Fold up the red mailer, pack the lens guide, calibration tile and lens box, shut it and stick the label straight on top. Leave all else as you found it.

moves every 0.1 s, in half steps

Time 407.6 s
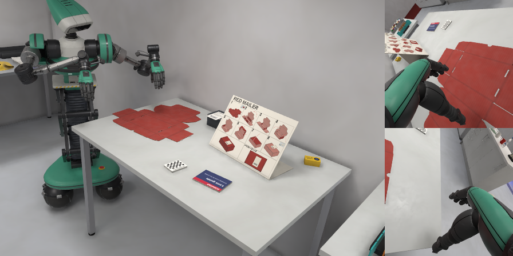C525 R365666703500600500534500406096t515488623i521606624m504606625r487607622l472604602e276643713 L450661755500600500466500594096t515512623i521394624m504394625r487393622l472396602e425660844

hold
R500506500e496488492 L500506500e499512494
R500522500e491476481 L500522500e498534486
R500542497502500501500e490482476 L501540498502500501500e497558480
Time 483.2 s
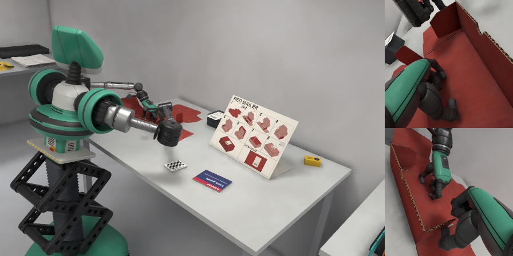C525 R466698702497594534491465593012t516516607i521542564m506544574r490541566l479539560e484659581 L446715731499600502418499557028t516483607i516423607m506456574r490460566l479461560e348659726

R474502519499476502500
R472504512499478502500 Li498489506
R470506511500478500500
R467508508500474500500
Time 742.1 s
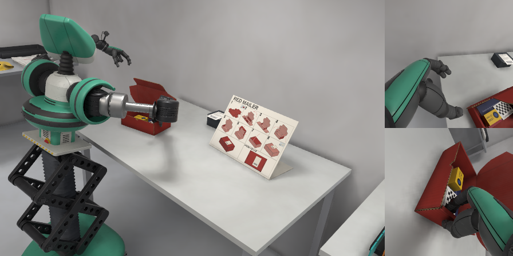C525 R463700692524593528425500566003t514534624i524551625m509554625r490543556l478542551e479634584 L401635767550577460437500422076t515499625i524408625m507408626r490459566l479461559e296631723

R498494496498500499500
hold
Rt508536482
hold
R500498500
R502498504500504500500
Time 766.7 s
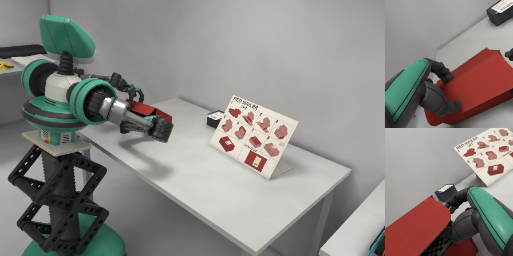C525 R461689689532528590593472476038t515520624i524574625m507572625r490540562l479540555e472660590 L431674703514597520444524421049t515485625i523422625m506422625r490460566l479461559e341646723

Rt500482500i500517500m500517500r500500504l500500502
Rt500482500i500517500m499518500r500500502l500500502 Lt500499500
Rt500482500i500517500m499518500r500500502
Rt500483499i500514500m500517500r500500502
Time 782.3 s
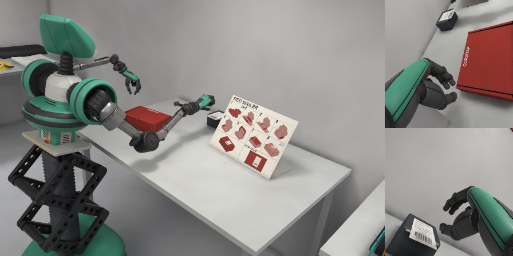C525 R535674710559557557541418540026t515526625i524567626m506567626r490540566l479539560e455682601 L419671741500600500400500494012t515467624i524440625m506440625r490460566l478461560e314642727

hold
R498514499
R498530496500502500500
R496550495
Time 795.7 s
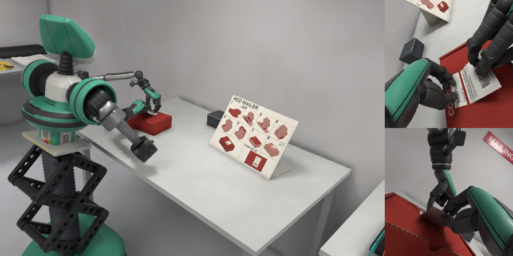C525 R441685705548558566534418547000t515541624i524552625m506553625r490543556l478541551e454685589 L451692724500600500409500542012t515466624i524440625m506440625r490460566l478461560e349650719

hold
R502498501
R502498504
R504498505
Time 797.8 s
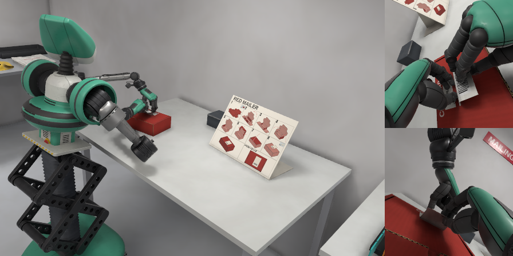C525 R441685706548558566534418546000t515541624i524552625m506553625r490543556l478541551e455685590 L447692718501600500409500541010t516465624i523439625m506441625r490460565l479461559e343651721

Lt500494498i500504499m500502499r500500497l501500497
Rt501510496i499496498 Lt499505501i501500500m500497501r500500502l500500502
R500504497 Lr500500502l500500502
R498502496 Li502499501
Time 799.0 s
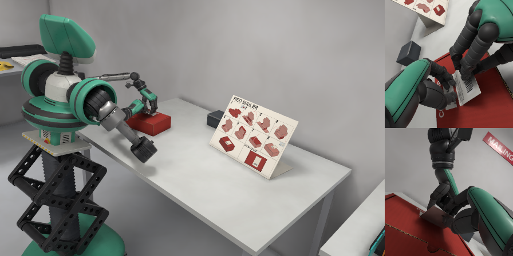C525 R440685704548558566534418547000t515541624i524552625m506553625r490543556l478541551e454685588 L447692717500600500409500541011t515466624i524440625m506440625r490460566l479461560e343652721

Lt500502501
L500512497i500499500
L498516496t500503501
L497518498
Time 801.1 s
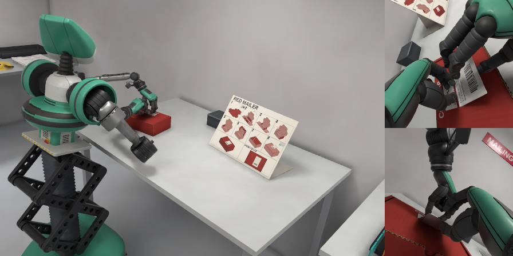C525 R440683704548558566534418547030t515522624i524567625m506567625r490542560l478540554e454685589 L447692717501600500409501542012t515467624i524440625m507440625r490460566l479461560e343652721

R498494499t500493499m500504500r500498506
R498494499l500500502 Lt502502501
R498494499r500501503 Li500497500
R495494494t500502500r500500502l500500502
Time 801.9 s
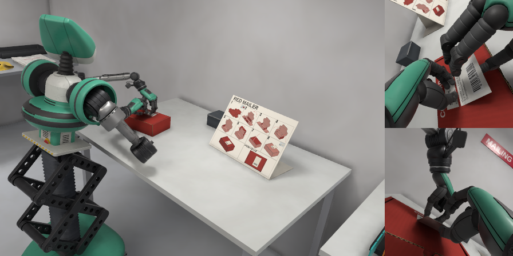C525 R439682702548557566534418546034t515520624i524569625m506569625r490540566l478539559e454685588 L446692717500600500409500542013t517467624i523438625m507440625r490460566l479461560e343652721

R489498487t500505499l501500501
R489498487 L499520502t498501501m499498502
R492500487t500502500 Li500501500
R494502491t500500501e502498497 Lt497502501
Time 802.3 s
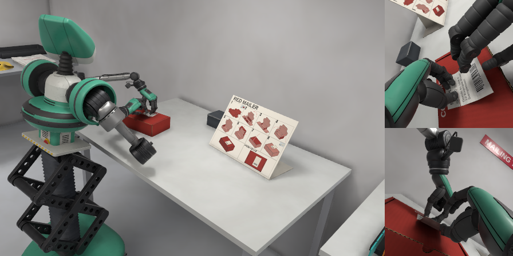C525 R436681699548558566534418547030t515525624i524569625m506569625r490540566l479539560e454685586 L446692717500600500409500542012t517467625i523439625m506440625r490460566l479461560e343652721

R495502494e504498498 L499522502t497502500
R498502496 Lt496502500
Lm500497501
Lt496501500
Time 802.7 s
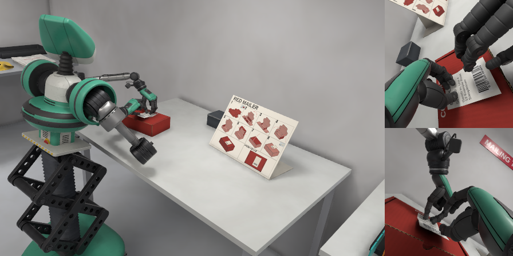C525 R436681698548558566534418547030t515524624i524569625m506569625r490540566l479539560e454685586 L446692716500600500409500542012t517467625i523440625m506440625r490460566l479461560e343652721

Lt495501500m501497501
hold
Lt494502500
R504502505 L500522503
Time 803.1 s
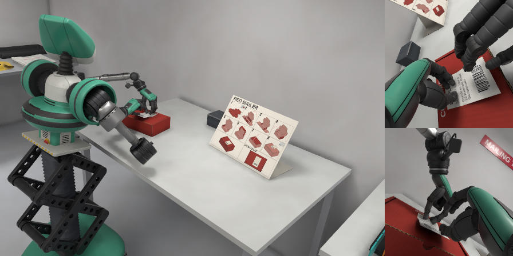C525 R436682698548558566534418547030t515524624i524569625m506569625r490540566l479539560e454685586 L446692716500600500409500542012t517467624i523440625m506440625r490460566l479461560e343652721

R505504506
Lt493502500
R503502502 Lm500497502
hold
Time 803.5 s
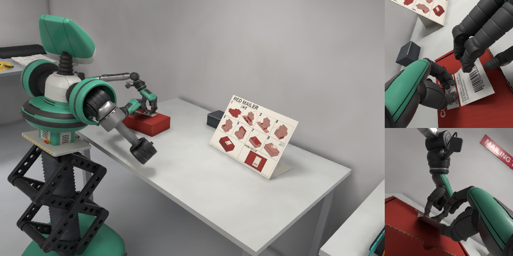C525 R436682698548558566534418547030t515524624i524569625m506569625r490540566l479539560e454685586 L446692716500600500409500541012t517467624i523440625m506440625r490460566l479461560e343652721

Lt492501500
Lm501496502
R507500497
R521498485
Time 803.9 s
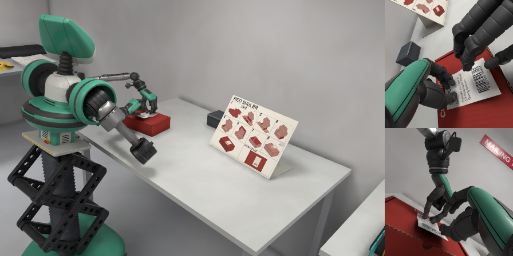C525 R437682698548558566534418547030t515524624i524569625m506569625r490540566l479539560e455685585 L446692716500600500409500541012t516466624i523440625m506440625r490460566l479461560e343652721

R539496469
R563494454 Lt493502500
R579494451e543440423
R591494462e543430430
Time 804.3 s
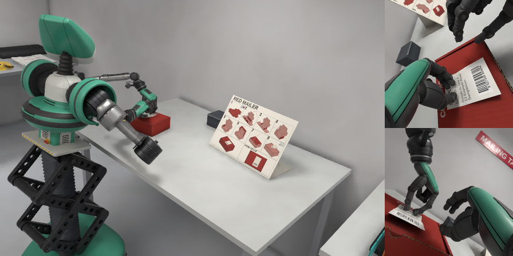C525 R450680688548558566534418547030t515524624i524569625m506569625r490540566l479539560e461677573 L446692716500600500409500541012t515466624i523440625m506440625r490460566l479461560e343652721

R599496475e536432440
R603498483e527436448 Lm500495502
R606496490
R606494497 Lt494502501
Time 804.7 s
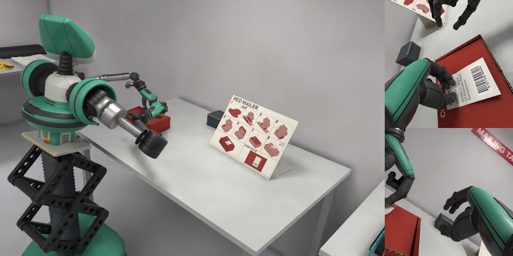C525 R471679684548558566534418547030t515524624i524569625m506569625r490540566l479539560e467663561 L446692716500600500409500541012t514466624i523440625m506440625r490460566l479461560e343652721

R596494503
R575494509
R549496511
R524500508 Lt495503500
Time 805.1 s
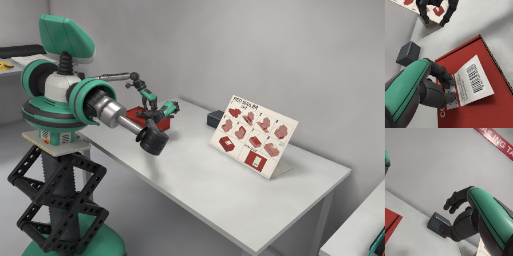C525 R485678685548558566534418547030t515524624i524569625m506569625r490540566l479539560e469658559 L446692716500600500409500541011t514466625i523440625m506439625r490460566l479461560e343652721

Lt496504500
R502502504 Lm501497502
hold
hold
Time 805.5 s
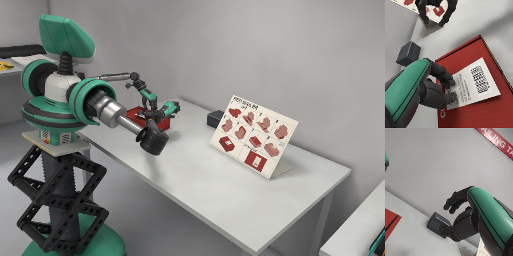C525 R485678685548558566534418547030t515524624i524569625m506569625r490540566l479539560e469658559 L446692716500600500409500542012t514467624i523440625m507440625r490460566l479461560e343652721

Lt496503500
Lt497503500
L498520503
L498516503m500496502
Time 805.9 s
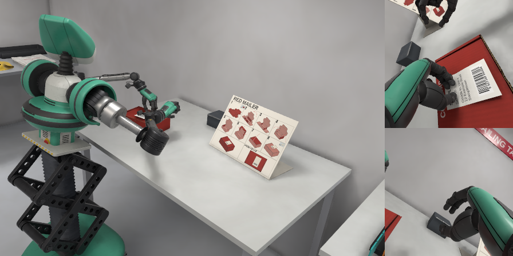C525 R485678685548558566534418547030t515524624i524569625m506569625r490540566l479539560e469658559 L447692716501600500409500542012t514467624i523440625m507440625r490460566l479461560e343652721

L498512503
L498510503
L496510499t498503501
L491508491t500502501
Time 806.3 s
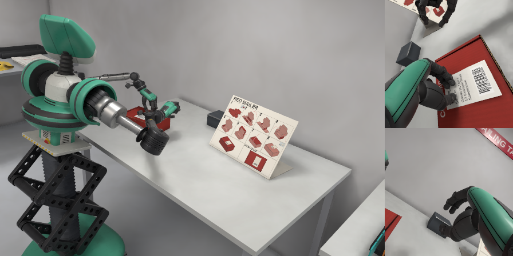C525 R485678685548558566534418547030t515524624i524569625m506569625r490540566l479539560e469658559 L446692716501600500409500542014t512468624i523440625m506439626r490460566l479461560e342652721

L486508482m500497502
L480508476t502501500
L480508473t503500500m500498501
L481506474
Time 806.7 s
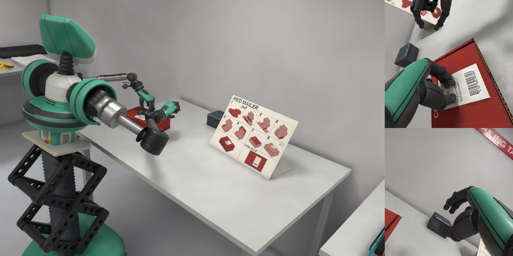C525 R485678686548558566534418547030t515524624i524569625m506569625r490540566l479539560e469658559 L443692712501600500409500541015t512468624i523440625m506438626r490460566l479461560e339653722

L483506476t503500500m500499500
L483506476t503499500
L483506476m500500501
L481506474t501499500m500500501
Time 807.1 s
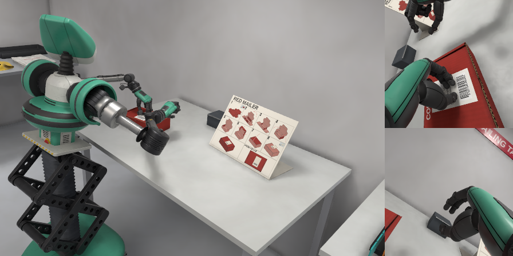C525 R485678686548558566534419547030t515524624i524569625m506569625r490540566l479539560e469658559 L440692708500600500409500541014t516468624i523440625m506438626r490460566l479461560e335653723

L481506474t500499500
L483506476t499499500m501500500
L483506476
L483504476
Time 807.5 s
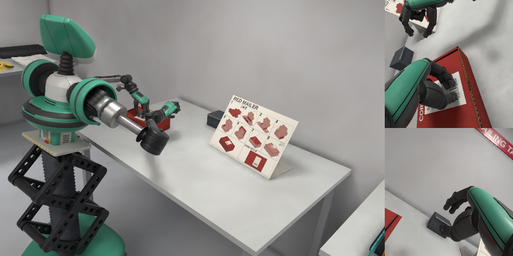C525 R485678686548558566534419547030t515524624i524569625m506569625r490540566l479539560e469658559 L436692702500600500409500542012t515466624i523440625m507440625r490460566l479461560e332654723

L485504479
L491504489
L496504495m500498501
Lt501501500
hold
Lm500498501
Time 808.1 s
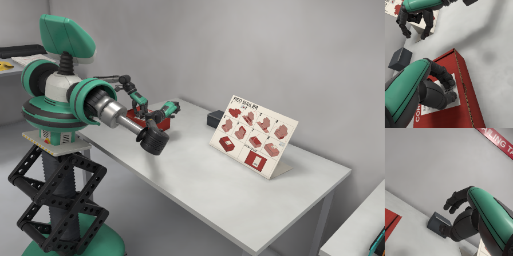C525 R485678686548558566534419547030t515524624i524569625m506569625r490540566l479539560e469658559 L434692700500600500409500542012t515467624i523440625m506440625r490460566l479461560e331654723

L498506499
L500508500
L500510500m500498501
hold
hold
L500512500
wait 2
L500494500t500505500i500495500m500492501
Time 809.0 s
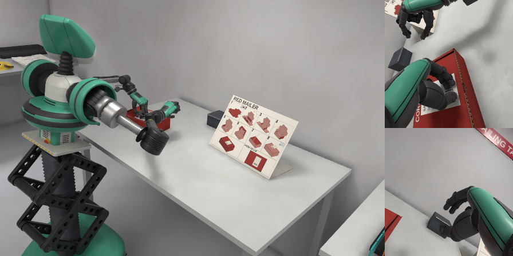C525 R485678685548558566534418547030t515524624i524569625m506569625r490540566l479539560e469658559 L434692700500600500409500542012t515467624i523440625m506440625r490460566l479461560e331655723

L499486502t500512500i500489500m499485501
L494468508500496500500t500517500i500485500m499481500
L485456521500492500500t500514500i500486500m500487499
L468450548500484500500m501494499
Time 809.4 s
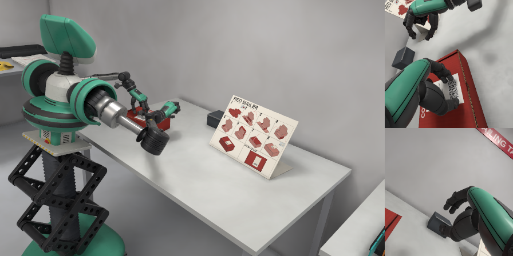C525 R485678686548558566534419547030t515524624i524569625m506569625r490540566l479539560e469658559 L433687702500600500408500539045t515482624i523425625m506421625r490460566l479461560e329652724

L453456572500476500500m501499500
L445460584500470500500m500501500
L444462585499470502500
L444460585499470502500e442472502
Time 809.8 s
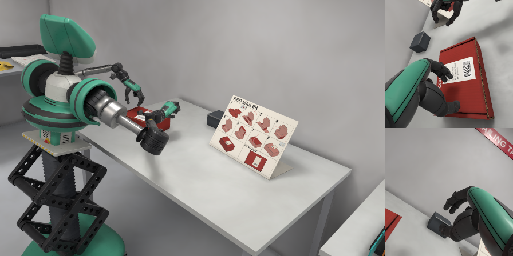C525 R485678686548558566534419547030t515524624i524569625m506569625r490540566l479539560e469658559 L422678719500600500402500520050t515486624i523421625m506421625r490460566l479461560e317648726

L446462582500470500500e447470501
L455468569500476500500
L468478548499484502500
L484488526502492501500
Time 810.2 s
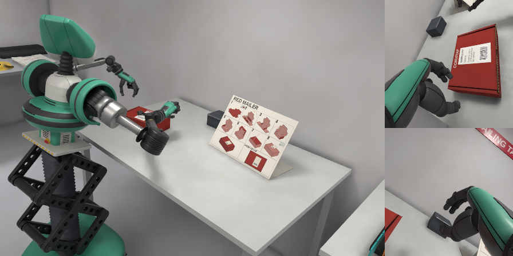C525 R485678686548558566534419547030t515524624i524569625m506569625r490540566l479539560e469658559 L413671733500600499400500503050t515486624i523421625m506421625r490460566l479461560e308643726

L496496509502496501500
L500500500
hold
hold
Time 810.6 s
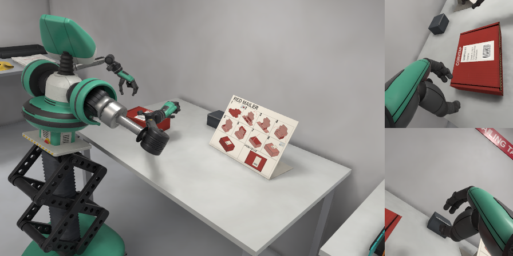C525 R485678686548558566534419547030t515524624i524569625m506569625r490540566l479539560e469658559 L413671735499600500400499501050t515486624i523421625m506421625r490460566l479461560e308643726

hold
hold
hold
hold
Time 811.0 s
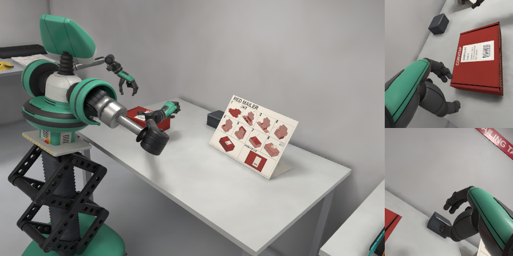C525 R485678686548558566534419547030t515524624i524569625m506569625r490540566l479539560e469658559 L413671735499600500400499501050t515486624i523421625m506421625r490460566l479461560e308643726

hold
hold
hold
hold
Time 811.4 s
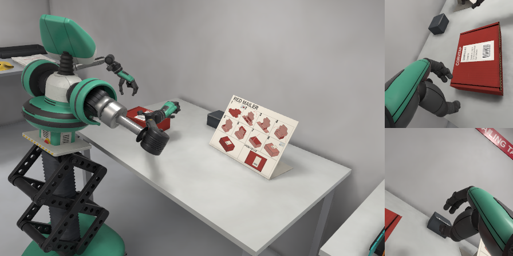C525 R485678686548558566534419547030t515524624i524569625m506569625r490540566l479539560e469658559 L413671735499600500400499501050t515486624i523421625m506421625r490460566l479461560e308643726

done
